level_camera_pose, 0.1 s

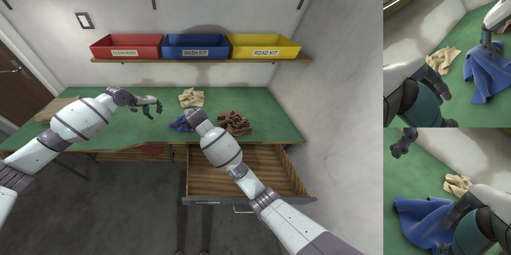R -15 599 551, -2 99 15, -9 -16 98, 33, tips 21 32 153, 29 85 155, 6 86 155. L -230 549 596, 9 99 10, -63 13 -77, 39, tips 21 -28 153, 30 -87 154, 6 -88 155. Base. Head 0 49. Camera 1464, 0 75 66, 100 0 0
R496650388498599515491484598033t500500500i500500500m500500500 L442637399509599510437513423039t500500500i500500500m500500500 B500500500 E500500

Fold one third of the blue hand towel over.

R496650388498599514490485598045t500493500i500506500m500505499 Lt500500499m500500501
